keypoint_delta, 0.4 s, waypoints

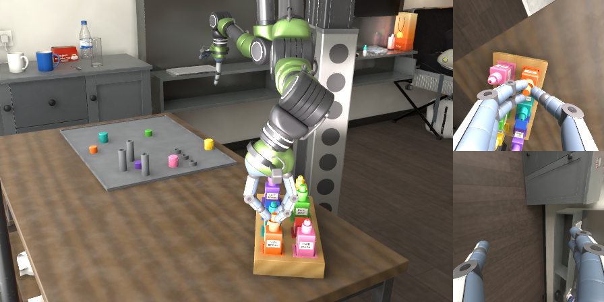R -66 453 2174, -33 77 54, -40 -64 66, 126, tips 0 -75 146, 12 74 147, -12 74 147. L 98 457 853, 10 99 2, -99 10 0, 4, tips 0 11 144, 12 -10 146, -12 -10 147. Base. Camera 574, 1 36 93, 100 -2 0

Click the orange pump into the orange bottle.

R500501501500499500500500500 L500495501505501499496502499t500499500i500502500m500501499 B500500500
